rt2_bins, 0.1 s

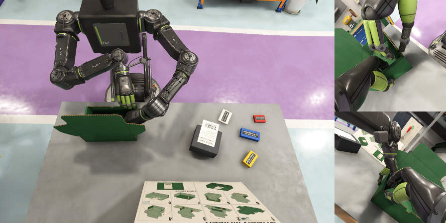R 477 111 894, 42 8 -90, 89 14 43, 17, tips 15 32 124, 21 65 125, 4 64 125, -13 63 122, -27 65 109. L 547 124 831, 0 0 -100, 7 100 0, 8, tips 15 -36 123, 22 -60 125, 5 -59 124, -13 -59 120, -27 -59 109. Base. Camera 922 244 1657, -46 3 -89, 5 100 2

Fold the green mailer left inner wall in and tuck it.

0 128 128 128 128 128 128 200 128 128 128 128 128 128 128 128 128 128 128 128 128 128 128 128 128 128 128 128 128 245 128 127 128 128 128 128 128 129 128 128 128 128 128 128 128 128 128 128
